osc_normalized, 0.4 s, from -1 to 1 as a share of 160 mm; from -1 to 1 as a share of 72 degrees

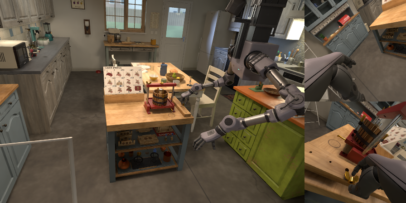R 367 -423 800, 3 2 -100, 98 17 4, 14, tips 15 27 124, 22 67 126, 5 44 74, -11 40 66, -27 37 60. L 331 482 951, 0 0 -100, -100 0 0, 96, tips 15 12 123, 26 -105 124, 5 -106 125, -16 -106 122, -40 -102 103. Base. Camera 627 1383 1653, 4 -90 -43, -99 -8 7

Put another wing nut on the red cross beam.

[0.002, 0.001, -0.035, 0.000, 0.000, 0.000, 0.72, 0.000, 0.000, 0.000, 0.000, 0.000, 0.000, 0.000, 0.000, 0.000, 0.000, 0.000, 0.000, 0.000, 0.000, 0.000, 0.000, 0.000, 0.000, 0.000, 0.000, 0.000, -1.00, 0.000, 0.000, 0.000, 0.000, 0.000, 0.000, 0.000, 0.000, 0.000, 0.000, 0.000, 0.000, 0.000, 0.000, 0.000, 0.000, 0.000, 0.000]
